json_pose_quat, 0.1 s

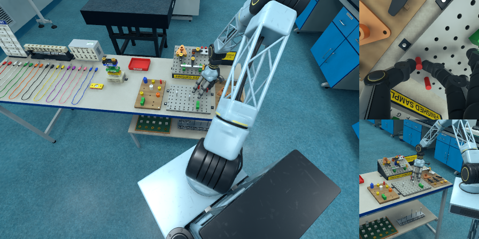R 531 -424 57, -1 7 -100, -1 100 7, 7, tips 0 -17 175, 30 97 176, 0 14 178, -30 97 176. Camera -2 165 875, 44 -29 -85, -55 -83 0
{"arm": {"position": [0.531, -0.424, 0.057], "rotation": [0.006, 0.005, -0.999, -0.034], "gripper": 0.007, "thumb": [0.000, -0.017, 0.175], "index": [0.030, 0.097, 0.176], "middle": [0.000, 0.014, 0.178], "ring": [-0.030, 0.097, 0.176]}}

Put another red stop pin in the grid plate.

{"arm": {"position": [0.531, -0.424, 0.051], "gripper": 0.000, "thumb": [0.000, 0.000, 0.167], "index": [0.030, 0.096, 0.176], "middle": [0.000, -0.014, 0.164]}}
